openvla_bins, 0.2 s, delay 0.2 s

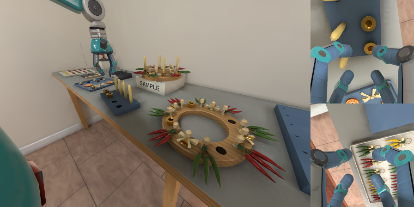R 426 24 -67, -1 88 47, 98 9 -16, 40, tips 0 -27 123, 26 0 123, 0 27 123, -27 0 123. L -221 -144 471, 1 88 47, -25 46 -85, 39, tips 0 26 123, 27 0 123, 0 -26 123, -27 0 123. Base. Head 38 29. Camera 234, 0 -88 -48

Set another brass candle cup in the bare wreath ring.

128 128 128 128 128 128 81 128 128 128 128 128 128 128 128 128 128 128 128 127 145 138 128 128 128 79 128 128 128 128 128 128 128 128 128 128 128 128 128 128 128 128 128
